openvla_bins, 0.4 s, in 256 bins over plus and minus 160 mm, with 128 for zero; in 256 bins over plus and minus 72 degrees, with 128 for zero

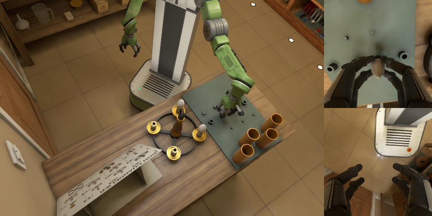R -214 -377 1698, -9 47 88, 92 38 -11, 70, tips 18 -43 147, 18 43 147, -18 43 147, -18 -43 147. L 318 19 1284, -8 48 87, -94 26 -23, 11, tips 19 13 147, 18 -14 147, -18 -15 147, -18 15 147. Base. Camera 2029, 8 -47 -88

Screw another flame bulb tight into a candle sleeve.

128 128 128 128 128 128 142 128 128 128 128 128 128 128 128 128 128 128 128 127 128 128 128 128 128 0 128 127 128 128 129 128 128 129 127 128 127 127 128 128 128
